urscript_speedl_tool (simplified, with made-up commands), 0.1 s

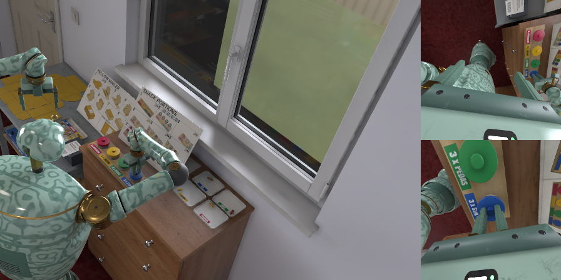R -123 1385 1314, -1 100 -1, 73 1 69, 18. L -516 1073 1322, 0 100 0, 95 0 32, 110. Base. Camera 2404, 10 65 75, 99 -16 0

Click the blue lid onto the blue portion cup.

right: speedl(in_tool([0.000, 0.000, 0.000, 0.00, 0.00, 0.00]), a=5)
right: rq_move(121)
left: speedl(in_tool([0.000, 0.000, 0.000, 0.00, 0.00, 0.00]), a=5)
left: rq_move(0)
set_base([0.000, 0.000, 0.00])
